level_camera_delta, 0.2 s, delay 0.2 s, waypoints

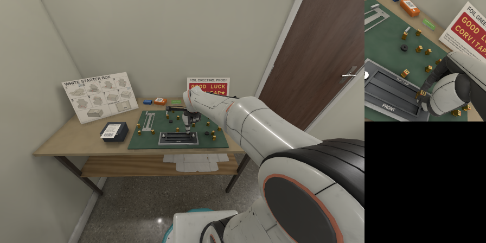R 34 512 538, 0 99 -10, 4 10 99, 0, tips 21 51 176, 23 81 177, 10 63 89, -14 60 80, -31 59 72. Base. Head -3 40. Camera 590, 0 64 77, 100 0 0

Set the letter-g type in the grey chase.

R506507500501500501500t501513496i502488496m500500500r500500500l501499501 B500500500 E502501
